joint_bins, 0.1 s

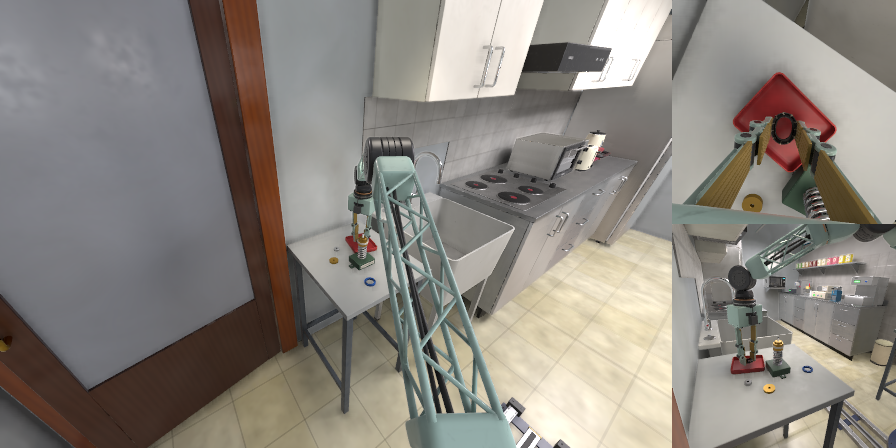R joints 31 66 54 0 60 -145, 919 -542 47, 0 0 -100, -91 -41 0, 41. Torso joints 146. Camera 56 161 780, 73 -47 -51, -54 -84 0

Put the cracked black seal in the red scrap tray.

128 128 130 128 125 128 59 128
